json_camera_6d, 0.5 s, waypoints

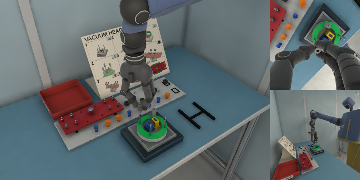R 12 49 871, 6 81 58, 92 18 -36, 0, tips 0 -11 176, 15 9 177, -15 14 178. Base. Camera 755, 0 -78 -63
{"arm": {"position": [0.012, 0.049, 0.871], "rotation": [0.396, -0.555, 0.732, 0.916, 0.185, -0.356], "gripper": 0.000, "thumb": [0.000, -0.011, 0.176], "index": [0.015, 0.009, 0.177], "middle": [-0.015, 0.014, 0.178]}, "base": [0.000, 0.000, 0.000]}

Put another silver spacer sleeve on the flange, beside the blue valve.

{"arm": {"position": [0.013, 0.053, 0.873], "rotation": [0.396, -0.555, 0.731, 0.916, 0.185, -0.356], "gripper": 0.000, "thumb": [0.000, -0.007, 0.175], "index": [0.015, 0.007, 0.177], "middle": [-0.015, 0.007, 0.176]}, "base": [0.000, 0.001, 0.000]}
